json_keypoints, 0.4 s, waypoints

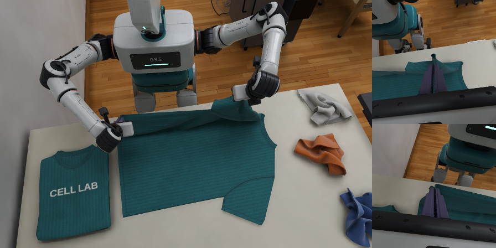R 371 -157 930, -66 -7 -75, -10 99 0, 3. L 356 324 1032, -42 -5 -91, -11 99 0, 5. Base. Camera 887 98 1871, -46 1 -89, 6 100 -2
{"right": {"points": [450.8, -148.6, 1019.5, 372.5, -168.3, 930.0, 370.1, -145.2, 930.0]}, "left": {"points": [406.3, 328.9, 1141.2, 354.6, 335.9, 1032.4, 357.2, 311.2, 1032.5]}, "base": [0.0, 0.0, 0.000]}

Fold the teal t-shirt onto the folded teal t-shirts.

{"right": {"points": [425.6, -151.4, 1016.6, 346.9, -170.1, 927.3, 344.8, -149.0, 927.3]}, "left": {"points": [353.1, 324.2, 1143.4, 303.9, 331.0, 1033.5, 306.5, 307.1, 1033.5]}, "base": [0.2, 0.0, 0.000]}
